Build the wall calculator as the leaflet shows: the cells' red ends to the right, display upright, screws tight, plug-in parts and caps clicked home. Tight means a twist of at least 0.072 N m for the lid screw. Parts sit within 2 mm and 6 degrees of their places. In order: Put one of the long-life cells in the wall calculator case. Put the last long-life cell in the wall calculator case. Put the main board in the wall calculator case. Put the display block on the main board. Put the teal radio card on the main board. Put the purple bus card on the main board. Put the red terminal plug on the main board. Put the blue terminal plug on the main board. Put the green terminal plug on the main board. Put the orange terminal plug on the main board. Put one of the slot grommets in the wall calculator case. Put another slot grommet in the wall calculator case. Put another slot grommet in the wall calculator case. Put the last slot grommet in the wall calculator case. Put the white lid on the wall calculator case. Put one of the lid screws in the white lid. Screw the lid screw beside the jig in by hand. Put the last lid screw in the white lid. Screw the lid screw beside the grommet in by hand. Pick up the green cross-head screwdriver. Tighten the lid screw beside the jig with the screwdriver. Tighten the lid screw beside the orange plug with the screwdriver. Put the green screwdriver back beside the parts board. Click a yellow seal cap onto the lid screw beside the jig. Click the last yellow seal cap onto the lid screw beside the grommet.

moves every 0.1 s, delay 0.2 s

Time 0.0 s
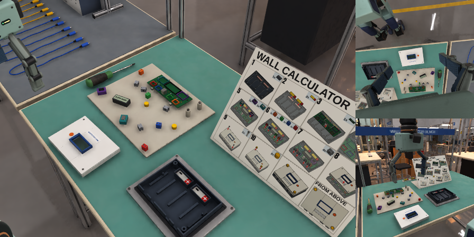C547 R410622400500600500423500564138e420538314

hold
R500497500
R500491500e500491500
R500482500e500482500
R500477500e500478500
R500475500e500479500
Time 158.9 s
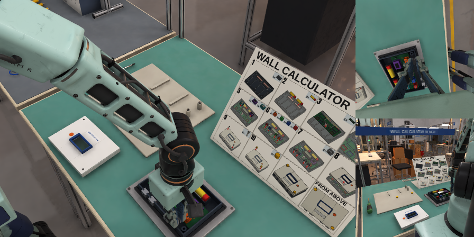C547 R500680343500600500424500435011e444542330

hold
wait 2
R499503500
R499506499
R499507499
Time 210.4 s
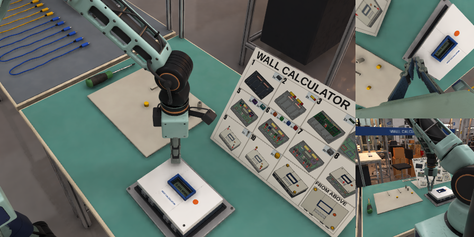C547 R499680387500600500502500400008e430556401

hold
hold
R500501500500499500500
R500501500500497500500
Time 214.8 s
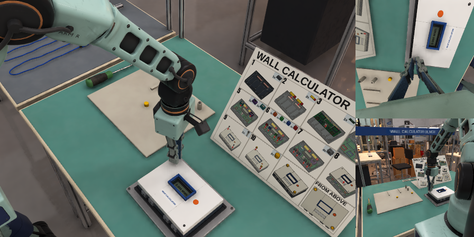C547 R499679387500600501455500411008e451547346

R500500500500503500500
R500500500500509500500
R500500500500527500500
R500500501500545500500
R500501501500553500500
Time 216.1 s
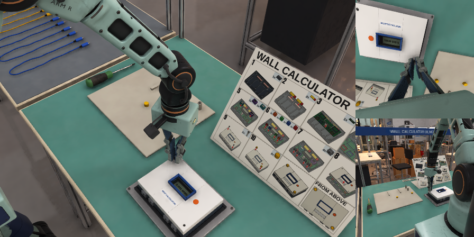C547 R498679387499600501413499549008e445545361

R501501500499554500500
R501501500499554500500
R502501500499555500500
R502501500500555500500
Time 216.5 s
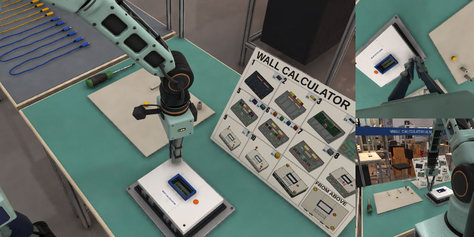C547 R498679387499600501476499597008e442544369

R502501499500554499500
R501501499499555499500
R501501499499554500500
R501501499499553500500
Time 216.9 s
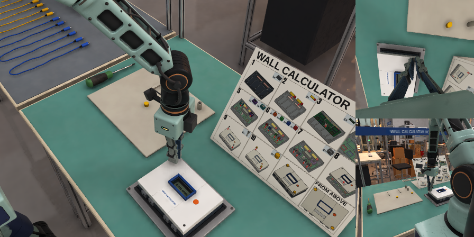C547 R498679387499600501555500584008e440545376

R501501499500555500500
R501501499500554500500
R501501499499554500500
R500501499499555500500
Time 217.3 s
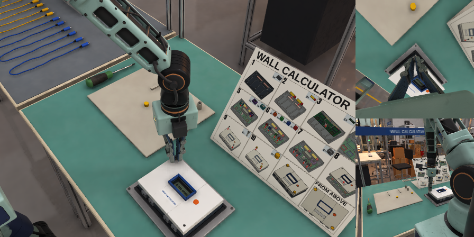C547 R498680387499600501599500516008e437548384

R500501499499554500500
R500501499499553501500
R500501499500554501500
R500501500499554500500
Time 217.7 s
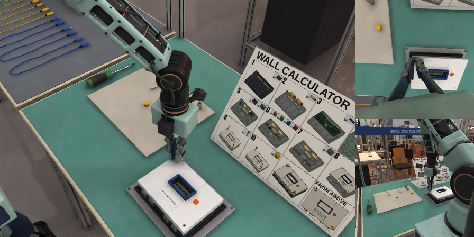C547 R499680387500600501579501439008e434551392

R499501500499551500500
R499501500499533500500
R499501500500512500500
hold
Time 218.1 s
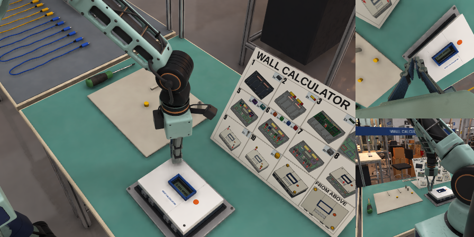C547 R499680387499600500512501401008e431556400

hold
R500501500500499500514
R500501500500499500509
hold
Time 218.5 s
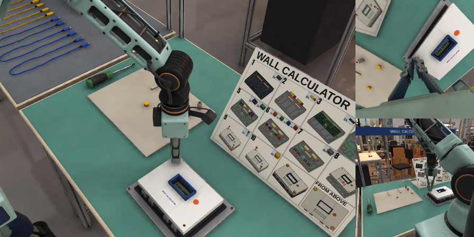C547 R499680387500600500501500400008e430556401

R500501500
R500498500
R500492500
R502485505500496500496
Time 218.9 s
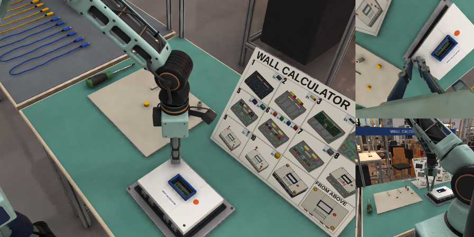C547 R499680387500600500502500400016e430556401

R504481514500489500500
R507483523500484500500
R509489527500483500500
R510495530500482501500
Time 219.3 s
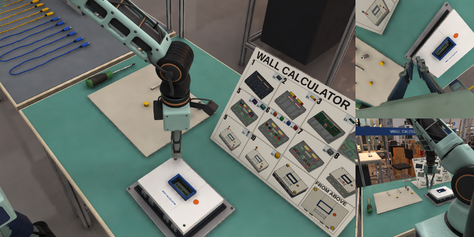C547 R499674390500600501510501400013e428554400

R510498531500482501500
R511499530500483500500
R510500531500482499500
R510500531501482499500
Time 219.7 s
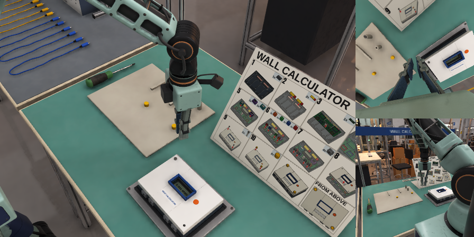C547 R504671402499600500535500406013e429556402

R509501532501483500500
R510500531500483500500
R510500532500482500500
R511500531501482500500
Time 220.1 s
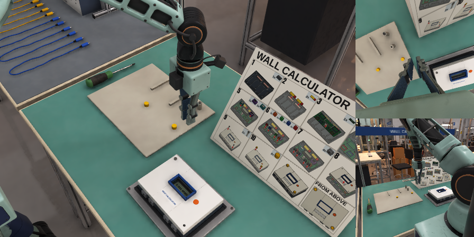C547 R508671416499600500559501419013e431561404

R510501530501482500500
R510501531501483499500
R510501532501482499500
R510501530501483500500
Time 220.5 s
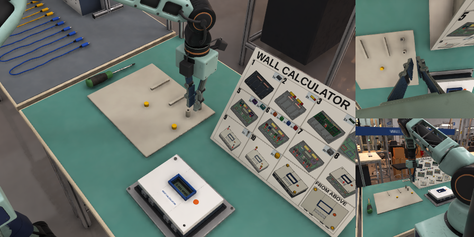C547 R512671429498600500578501438013e435567406

R510502529501484500500
R508504522500487500500
R504507512500493500500
R502507505
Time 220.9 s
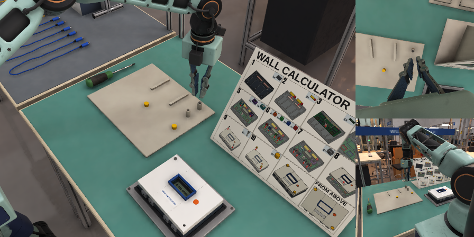C547 R517671442499600500592501460013e441577407

hold
hold
hold
hold
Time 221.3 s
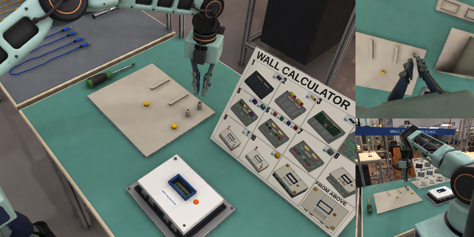C547 R518674446499600500594501466013e443581407

hold
R500504500500495500500
R500508500500490499500
R500513500500486499500
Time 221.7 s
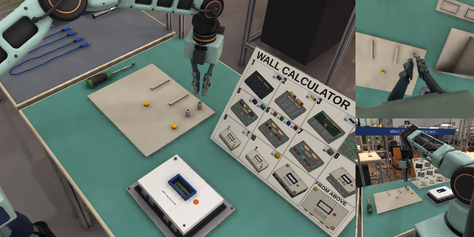C547 R518674446499600500594501467013e443581407

R499515500501484500500
R500518499500487500500
R500519499500492500500
R500515500500496500500
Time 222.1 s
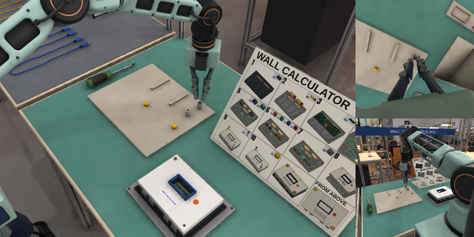C547 R518679446499600501599501487013e443582407

R500510500
R500505500
hold
hold
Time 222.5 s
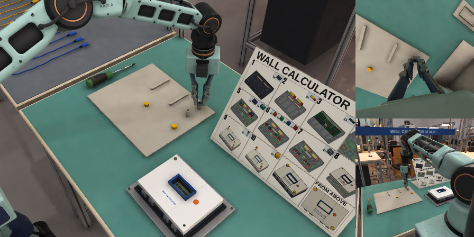C547 R518684446499600501600501493013e444585407

R500504500500500500494
R500504500500500500494
R500504500500500500494
R500504500
hold
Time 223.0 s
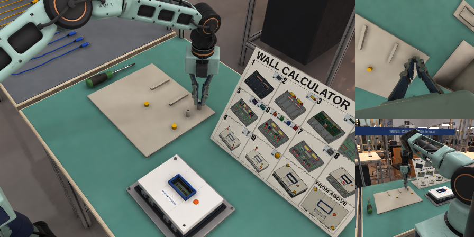C547 R517684446499600501600501493008e444585407

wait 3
R500501500
R500497500
R500489500
R500480500
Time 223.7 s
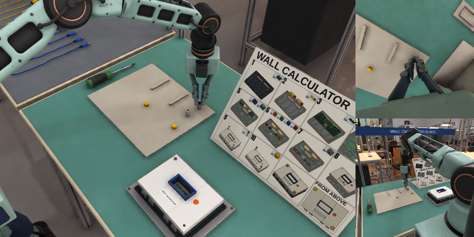C547 R517685446500600501600500493008e444585407

R500473499500497500500
R499469496500493500500
R499465487500488500500e493476495
R498466476500484500500
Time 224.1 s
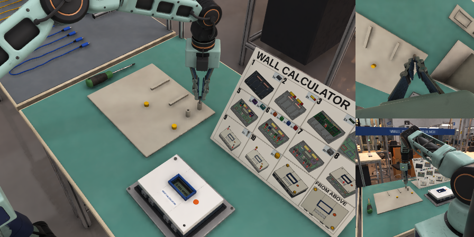C547 R518677445500600501600500494008e443581407

R497475465500482500500
R496486456499482501500
R496494453499481501500
R496498451499481500500
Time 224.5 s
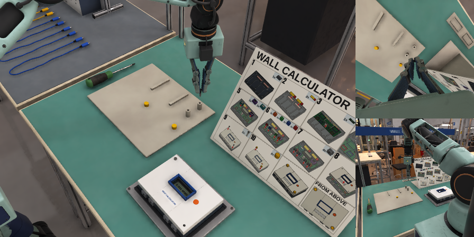C547 R517663436500600501599500517008e439567402

R496499451500481500500
R496500452499481501500
R496500451499481501500
R496500452499481500500
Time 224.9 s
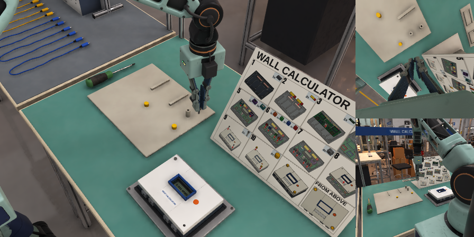C547 R515662415500600501590499544008e438555393

R496500452500481500500
R496500450500481500500
R496500452500481501500
R496500452499481501500
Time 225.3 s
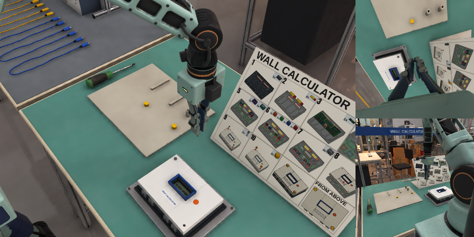C547 R513662394500600501573500568008e438548382

R496500452499481500500
R495500451499481500500
R496499451500481500500
R496500453500481501500
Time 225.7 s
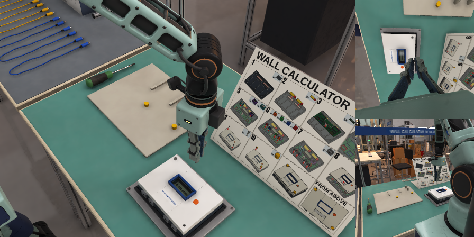C547 R512662373499600501551500586008e439543371

R495503452500481501500
R494507455500482500500
R491514462499486500500
R489519474499490500500
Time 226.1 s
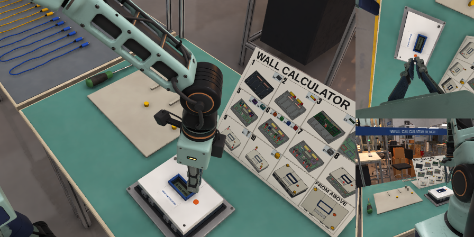C547 R510662352499600501524499597008e440540359

R491518486499494500500
R495512495
R497507500500500500500
hold
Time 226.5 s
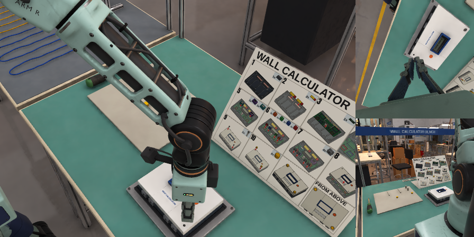C547 R506669340499600501508500600008e443540353

hold
hold
hold
R499503500
R498506500501501500500
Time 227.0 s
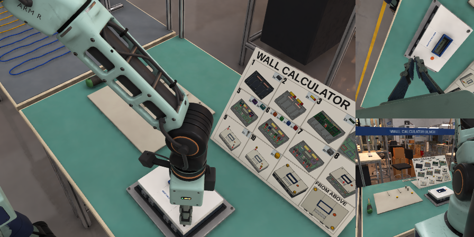C547 R505671340499600501508500600008e443541353

R498507500
R499506500
R499505501
R500503500500500499500
